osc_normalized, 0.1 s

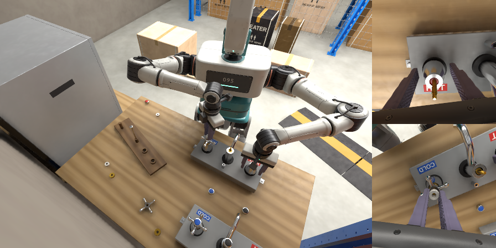R 346 -38 159, 0 0 -100, 76 65 0, 21. L 415 182 67, -7 3 -100, -20 -98 -1, 68. Base. Camera 859 17 870, -60 -19 -78, -27 96 -3

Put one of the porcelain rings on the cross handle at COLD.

[0.000, 0.000, -0.016, 0.000, 0.000, 0.000, 0.83, 0.000, 0.000, 0.000, 0.000, 0.000, 0.000, -0.07, 0.000, 0.000, 0.000]
